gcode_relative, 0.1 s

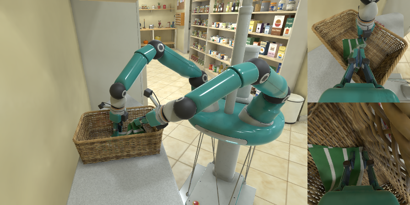R 544 -401 907, -3 -19 -98, -97 -22 7, 21. L 573 -232 1038, -2 -86 -50, -100 2 0, 2. Camera 1051 191 1426, -73 -53 -43, -58 82 -3

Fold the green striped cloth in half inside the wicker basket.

T1 G91 G1 X1.5 Y0.3 Z-0.2 A0.0 B0.0 C0.0 S16.6
T2 G91 G1 X0.3 Y0.2 Z0.0 A0.0 B0.0 C0.0 S0.0
